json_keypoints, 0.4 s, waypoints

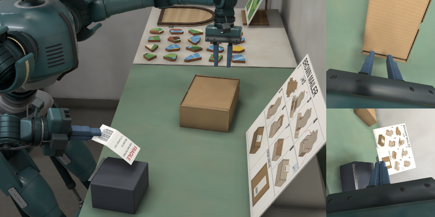R 389 -325 161, 73 63 -25, 31 3 95, 0. L 553 258 135, 4 -14 -99, -100 -10 -2, 30. Base. Camera 931 -1291 814, -31 82 -47, 94 35 -1
{"right": {"points": [301.3, -400.8, 191.5, 385.7, -325.0, 151.3, 392.0, -324.4, 170.6]}, "left": {"points": [548.4, 274.2, 253.4, 528.1, 255.6, 134.0, 577.7, 260.3, 135.2]}, "base": [0.0, 0.0, 0.000]}

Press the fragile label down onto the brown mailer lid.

{"right": {"points": [367.5, -274.9, 231.8, 441.4, -199.0, 174.6, 451.4, -198.1, 192.3]}, "left": {"points": [548.7, 274.3, 253.4, 528.4, 255.6, 134.0, 577.9, 260.4, 135.1]}, "base": [0.1, 0.0, 0.000]}
